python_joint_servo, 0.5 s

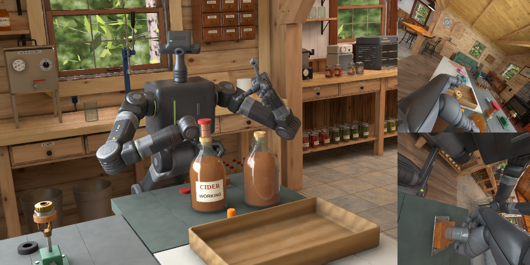R joints 63 37 -59 118 -85 71 103, 368 -11 859, 33 36 -87, -74 67 0, 22, tips 15 21 124, 15 72 126, 6 44 74, -10 40 66, -21 39 59. L joints 56 40 -21 134 50 -67 100, 472 78 1130, 26 -92 -29, -97 -23 -12, 96, tips 15 12 123, 21 -106 124, 4 -106 125, -13 -107 122, -28 -104 102. Torso joints 213. Base. Camera 1828 -832 1375, -87 44 -22, 46 88 -6
right.servo_j([1.097, 0.645, -1.031, 2.067, -1.486, 1.240, 1.791])
right.gripper.move(0.022)
right.move_thumb(0.015, 0.021, 0.124)
right.move_index(0.015, 0.072, 0.126)
right.move_middle(0.006, 0.044, 0.074)
right.move_ring(-0.010, 0.040, 0.066)
right.move_little(-0.021, 0.039, 0.059)
left.servo_j([0.985, 0.692, -0.371, 2.331, 0.873, -1.169, 1.752])
left.gripper.move(0.096)
left.move_thumb(0.015, 0.012, 0.123)
left.move_index(0.021, -0.106, 0.124)
left.move_middle(0.004, -0.106, 0.125)
left.move_ring(-0.013, -0.107, 0.122)
left.move_little(-0.028, -0.104, 0.102)
torso.move(0.213)
base.move(0.000, 0.000, 0.000)

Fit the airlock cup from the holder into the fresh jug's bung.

right.servo_j([1.100, 0.642, -1.030, 2.064, -1.479, 1.246, 1.785])
right.gripper.move(0.004)
right.move_thumb(0.016, 0.036, 0.121)
right.move_index(0.017, 0.057, 0.122)
right.move_middle(0.006, 0.044, 0.070)
right.move_ring(-0.010, 0.040, 0.062)
right.move_little(-0.020, 0.039, 0.056)
